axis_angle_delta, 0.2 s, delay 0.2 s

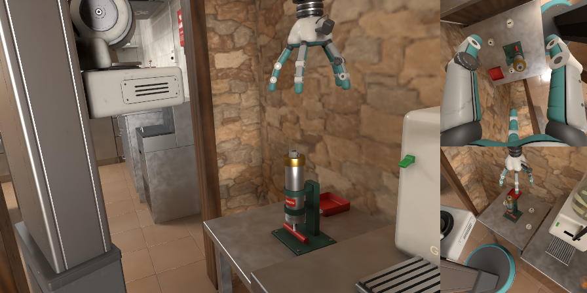R 447 -227 1168, 0 0 -100, 2 100 0, 158, tips 0 -90 147, 85 -28 147, 53 73 147, -53 73 147, -85 -28 147. Base. Camera -219 -647 1224, 63 73 -25, 74 -67 -8

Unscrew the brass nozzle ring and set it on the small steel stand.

position: 0.0 1.0 -1.6; rotation: 0.00 0.01 -1.00 18.4; gripper: 13.8; thumb: 0.0 1.4 0.0; index: -1.4 0.4 0.0; middle: -0.8 -1.2 0.0; ring: 0.8 -1.2 0.0; little: 1.4 0.4 0.0
base: 0.0 0.0 0.0
